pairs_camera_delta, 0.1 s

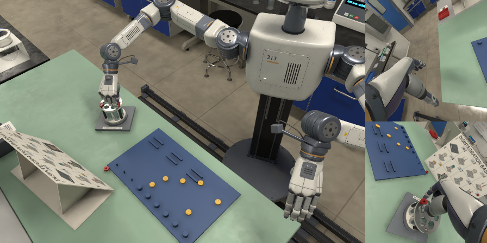R -284 -75 1288, 5 68 73, -12 73 -67, 5, tips 12 32 124, 17 60 126, 7 45 70, -10 41 62, -22 41 56. L 308 212 838, 6 67 74, 36 -70 61, 96, tips 15 12 123, 21 -106 124, 4 -106 125, -13 -107 122, -28 -104 102. Base. Camera 1008, -6 -67 -74

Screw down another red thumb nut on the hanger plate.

R: position x=+1 y=+0 z=+0 rotation rx=+0.0 ry=+0.0 rz=+0.0 grip=-5 thumb thumb_x=+4 thumb_y=-1 thumb_z=+0 index index_x=-2 index_y=+1 index_z=+0 middle middle_x=+0 middle_y=+0 middle_z=+0 little little_x=+0 little_y=+0 little_z=+0 | L: position x=+0 y=+0 z=+0 | base forward=+0 left=+0 turn_left=+0.0
